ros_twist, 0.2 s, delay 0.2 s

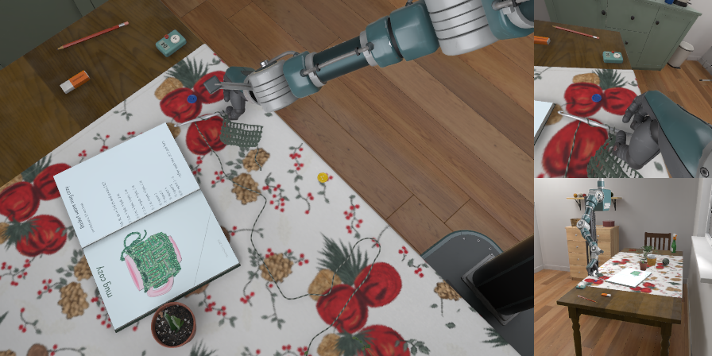R 305 -651 765, 37 -8 -93, -40 -91 -8, 6, tips 18 32 107, 18 62 107, 6 44 74, -10 40 64, -22 40 58. Camera 521 -145 1669, -19 -33 -92, -81 58 -4

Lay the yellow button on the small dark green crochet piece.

twist: {linear: {x: -0.003, y: 0.003, z: 0.014}, angular: {x: 0.00, y: 0.00, z: 0.00}}
gripper: {position: 0.007}
thumb: {thumb_x: 0.000, thumb_y: 0.000, thumb_z: 0.000}
index: {index_x: 0.000, index_y: 0.000, index_z: 0.000}
middle: {middle_x: 0.000, middle_y: 0.000, middle_z: 0.000}
ring: {ring_x: 0.000, ring_y: 0.000, ring_z: 0.000}
little: {little_x: 0.004, little_y: -0.005, little_z: 0.004}
